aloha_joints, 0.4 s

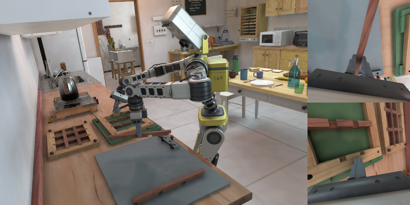R joints 77 15 -85 63 89 -52 -90, 594 29 52, 27 52 -81, 64 53 55, 0. L joints 75 99 -77 118 -89 88 31, 300 445 98, 0 0 -100, 21 -98 -1, 16. Torso joints 453. Base. Camera 4 1318 544, 23 -92 -32, -97 -21 -10
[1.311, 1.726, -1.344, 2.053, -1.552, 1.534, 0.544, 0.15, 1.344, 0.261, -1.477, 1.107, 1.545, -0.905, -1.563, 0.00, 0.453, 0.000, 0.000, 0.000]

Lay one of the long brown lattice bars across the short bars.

[1.313, 1.402, -1.290, 2.001, -1.592, 1.618, 0.499, 0.00, 1.312, 0.230, -1.493, 1.041, 1.557, -0.919, -1.597, 0.01, 0.452, 0.000, 0.000, 0.000]
